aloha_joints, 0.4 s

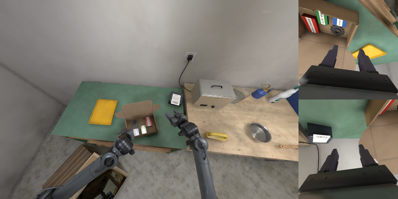R joints -15 -2 8 118 -27 -47 8, 495 -215 186, 78 20 -59, -24 97 0, 58. L joints 15 35 -59 122 7 -88 65, 417 119 171, 53 8 -84, -16 99 0, 57. Torso joints 697. Base. Camera 227 -10 875, 51 -8 -86, -15 -99 0
[0.264, 0.609, -1.027, 2.128, 0.125, -1.535, 1.137, 0.61, -0.269, -0.029, 0.142, 2.059, -0.479, -0.825, 0.131, 0.62, 0.697, 0.000, 0.000, 0.000]

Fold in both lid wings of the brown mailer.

[0.267, 0.609, -1.029, 2.127, 0.125, -1.536, 1.139, 0.61, -0.268, -0.029, 0.143, 2.059, -0.480, -0.824, 0.132, 0.62, 0.697, -0.001, -0.022, 0.074]
